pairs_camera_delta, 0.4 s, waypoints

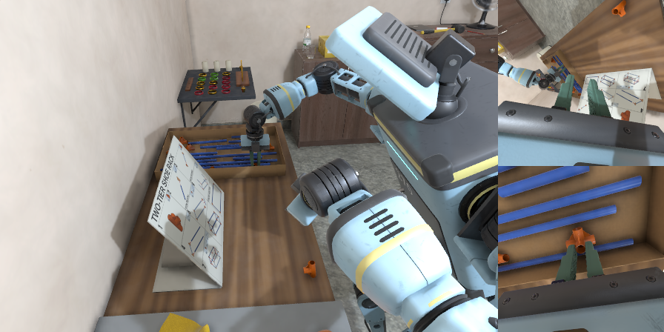R 27 -14 1324, 3 83 55, 100 -4 1, 15. L 123 74 687, 0 20 98, -68 72 -15, 23. Base. Camera 770, -3 -83 -55

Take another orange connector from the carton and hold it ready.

R: position x=-3 y=-101 z=-80 rotation rx=-1.6 ry=-2.0 rz=-1.4 grip=-15 | L: position x=-18 y=+48 z=+96 rotation rx=+0.0 ry=-0.4 rz=-0.3 | base forward=+0 left=+0 turn_left=+0.0
